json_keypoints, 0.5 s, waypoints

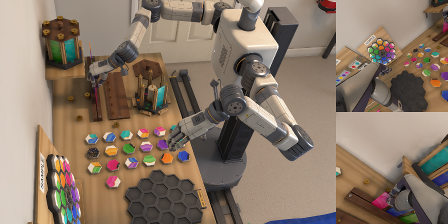R 699 14 117, 21 -1 -98, 98 -2 21, 0, tips 15 37 125, 17 51 125, 7 44 70, -10 40 62, -21 39 56. L 429 499 308, 0 0 -100, -100 0 0, 96, tips 15 12 123, 21 -106 124, 4 -106 125, -13 -107 122, -28 -104 102. Base. Camera 732 1134 1197, -22 -64 -74, -97 21 11
{"right": {"points": [674.5, 14.5, 234.5, 689.5, 13.8, 115.0, 709.0, 13.4, 119.2], "thumb": [15.1, 37.1, 124.9], "index": [17.0, 50.9, 125.4], "middle": [6.6, 43.8, 70.2], "ring": [-9.7, 40.0, 62.3], "little": [-20.6, 39.2, 55.9]}, "left": {"points": [429.1, 498.9, 427.8, 371.1, 498.9, 307.8, 487.1, 498.8, 307.8], "thumb": [15.1, 12.0, 123.1], "index": [21.1, -105.7, 124.2], "middle": [4.0, -106.2, 125.3], "ring": [-12.5, -106.9, 121.5], "little": [-28.1, -104.4, 102.2]}, "base": [0.0, 0.0, 0.000]}

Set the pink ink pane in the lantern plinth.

{"right": {"points": [663.5, 16.5, 274.3, 679.5, 16.0, 154.9, 699.5, 15.5, 159.3], "thumb": [15.9, 48.8, 121.2], "index": [17.5, 47.2, 122.8], "middle": [6.6, 44.0, 64.9], "ring": [-9.5, 40.6, 57.3], "little": [-21.0, 40.1, 52.0]}, "left": {"points": [428.4, 499.2, 428.0, 370.4, 499.2, 308.0, 486.4, 499.2, 308.0]}, "base": [0.0, -0.5, 0.000]}
